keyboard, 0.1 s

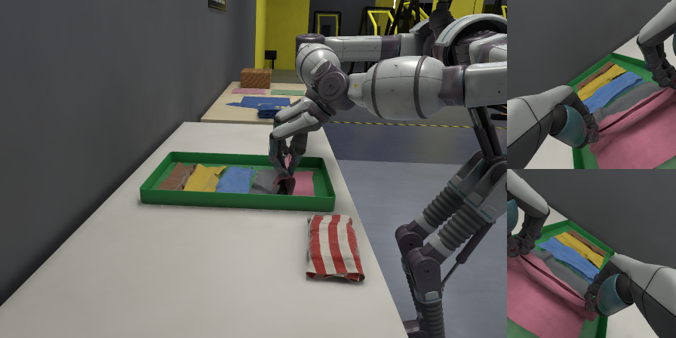R 120 373 1331, -1 100 0, -100 -1 3, 0, tips 21 49 154, 30 65 155, 6 61 154. L 100 375 1131, -2 100 0, 99 2 -11, 0, tips 22 -48 154, 30 -65 155, 6 -60 154. Base. Camera 465, 1 32 95, 100 -2 0

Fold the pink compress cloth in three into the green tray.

R> d5 f2 j1 L> d5 f2 s1 j1
